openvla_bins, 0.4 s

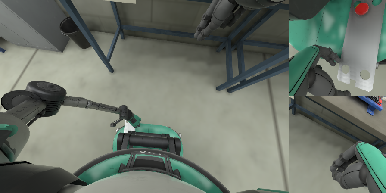R 157 -170 269, -16 33 93, 25 -90 36, 0, tips 15 44 123, 24 51 126, 5 51 125, -10 42 60, -22 41 55. L -91 185 760, -12 2 99, -65 -76 -6, 66, tips 15 -6 125, 24 -87 125, 6 -87 125, -10 -40 66, -21 -39 59. Base. Head 5 52. Camera 1065, -3 -29 -96

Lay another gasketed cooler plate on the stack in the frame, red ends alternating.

128 128 128 128 128 128 0 128 128 128 128 128 128 128 128 128 128 128 128 128 128 128 118 123 129 128 128 128 174 128 128 128 128 128 128 128 128 128 128 128 128 128 128 128 128 128 128 128 128
